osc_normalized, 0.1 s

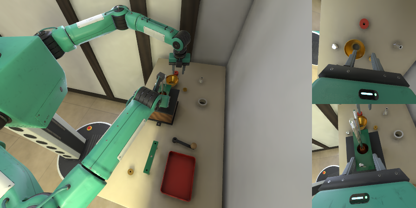R 647 39 953, 15 63 -76, 97 -23 1, 55. L 740 290 906, 0 11 -99, 100 -6 0, 45. Base. Camera 688 -379 1474, -9 60 -80, 100 7 -6

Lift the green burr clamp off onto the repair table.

[0.000, 0.000, 0.000, 0.001, 0.005, 0.001, 0.18, 0.118, 0.018, 0.009, 0.092, -0.040, -0.291, 0.36, 0.000, 0.000, 0.000]
